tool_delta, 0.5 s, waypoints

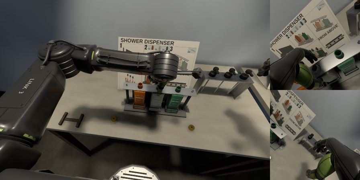R 425 261 253, 0 100 -1, -5 1 100, 64, tips 15 7 124, 24 86 126, 6 86 126, -10 40 66, -21 39 59. L 106 401 351, -1 100 -1, -12 -1 -99, 54, tips 15 -12 124, 24 -82 125, 6 -82 125, -10 -40 65, -21 -39 60. Base. Head 7 50. Camera 568, 0 77 64, 100 0 0

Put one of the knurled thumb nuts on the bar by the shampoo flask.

R500500500500500500501t500501500i500501500m500501500r500500499l500500499 L463518449500499530480t501485499i499510499m500510499r500499499l500500498 B500500500
